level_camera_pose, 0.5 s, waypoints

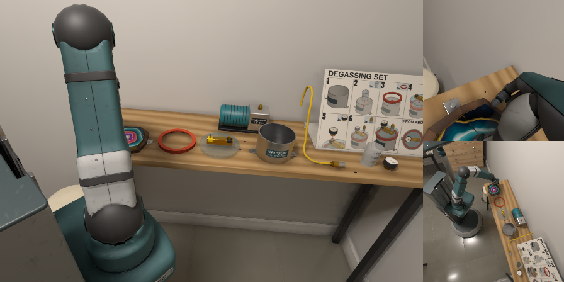R -345 580 839, 4 99 -10, -31 10 94, 35, tips 15 12 125, 15 81 125, 7 43 73. Camera 610, 3 59 80, 100 -6 0
R414645460504599490469510594035t500500500i500500500m500500500

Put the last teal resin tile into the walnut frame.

R414640459504599490469510594034t500501500i500499500m500500501
